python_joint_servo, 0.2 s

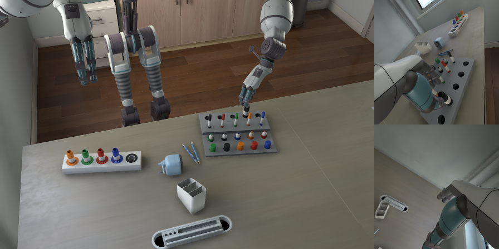R joints 100 55 -58 100 -115 96 -134, 731 -339 1368, 0 0 -100, 99 -17 0, 119, tips 21 -14 152, 30 130 154, 6 130 155. L joints 83 73 -100 104 110 -29 -48, 574 341 875, 3 -7 -100, -52 85 -7, 37, tips 21 -29 153, 34 -87 155, 9 -86 154. Torso joints 544. Camera 1579 -429 1932, -64 30 -70, 41 91 1
right.servo_j([1.751, 0.966, -1.006, 1.750, -2.011, 1.677, -2.342])
right.gripper.move(0.119)
right.move_thumb(0.021, -0.014, 0.152)
right.move_index(0.030, 0.130, 0.154)
right.move_middle(0.006, 0.130, 0.155)
left.servo_j([1.441, 1.280, -1.744, 1.821, 1.911, -0.512, -0.832])
left.gripper.move(0.037)
left.move_thumb(0.021, -0.029, 0.153)
left.move_index(0.034, -0.087, 0.155)
left.move_middle(0.009, -0.086, 0.154)
torso.move(0.544)

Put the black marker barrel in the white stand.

left.servo_j([1.440, 1.279, -1.745, 1.819, 1.909, -0.512, -0.831])
left.gripper.move(0.036)
left.move_index(0.034, -0.086, 0.155)
